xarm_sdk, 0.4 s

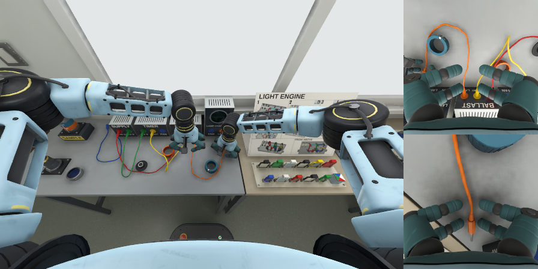R 476 -116 -8, 1 0 -100, 50 87 1, 22, tips 19 -19 108, 19 19 108, -19 19 108, -19 -19 108. L 420 53 126, 0 0 -100, 0 100 0, 23, tips 19 20 109, 19 -20 109, -19 -20 109, -19 19 109. Base. Head 0 52. Camera 127 0 592, 62 0 -79, 0 -100 0
right.set_servo_cartesian([476.4, -115.9, -8.4, 179.6, 0.2, 150.3])
right.set_gripper_position(168)
right.move_thumb(18.6, -19.0, 107.8)
right.move_index(18.6, 19.3, 108.0)
right.move_middle(-18.6, 18.9, 108.1)
right.move_ring(-18.6, -18.8, 107.9)
left.set_servo_cartesian([419.9, 53.3, 125.8, 179.9, 0.0, -179.9])
left.set_gripper_position(177)
left.move_thumb(18.6, 19.6, 109.2)
left.move_index(18.6, -19.9, 108.9)
left.move_middle(-18.6, -19.7, 109.2)
left.move_ring(-18.6, 19.4, 109.2)
base.move(0.0, 0.0, 0.0)
head.move(-0.1, 51.9)

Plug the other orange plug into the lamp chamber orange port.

right.set_servo_cartesian([475.6, -116.4, -15.5, 179.8, 0.2, 150.3])
right.set_gripper_position(103)
right.move_thumb(18.6, -15.0, 109.7)
right.move_index(18.6, 15.2, 109.8)
right.move_middle(-18.6, 14.9, 109.9)
right.move_ring(-18.6, -14.2, 109.0)
left.set_servo_cartesian([420.7, 53.2, 125.7, 179.9, -0.1, -179.9])
left.set_gripper_position(176)
left.move_thumb(18.6, 19.6, 109.3)
left.move_index(18.6, -20.2, 109.1)
left.move_middle(-18.6, -20.3, 109.4)
left.move_ring(-18.6, 19.8, 109.3)
head.move(-0.2, 51.9)
